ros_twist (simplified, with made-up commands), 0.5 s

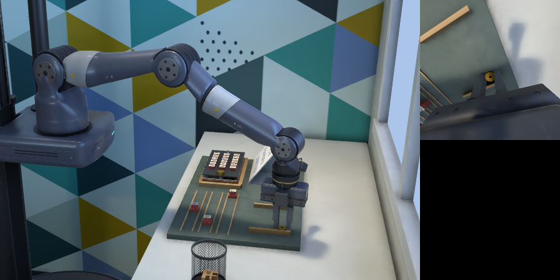R 699 -160 28, 0 1 -100, 99 -15 0, 20. Base. Camera 736 -1555 785, -15 92 -36, 99 17 2

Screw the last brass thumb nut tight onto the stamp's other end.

twist: {linear: {x: -0.040, y: 0.084, z: 0.149}, angular: {x: 0.00, y: 0.00, z: 0.61}}
gripper: {position: 0.011}
cmd_vel: {linear: {x: 0.000, y: 0.000}, angular: {z: 0.000}}
